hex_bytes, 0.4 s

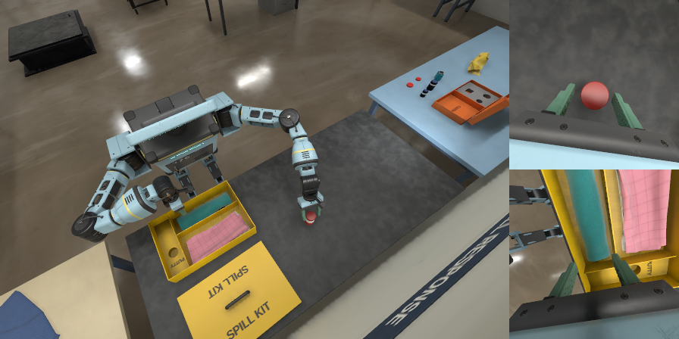R -406 990 424, -1 100 1, 52 1 -85, 63. L 220 1096 409, 12 91 -40, -95 0 -30, 68. Base. Camera 1973, -5 85 53, 100 6 0

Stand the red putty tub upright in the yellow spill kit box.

8008008008008008006C880180A8C380D801807B5C800800800
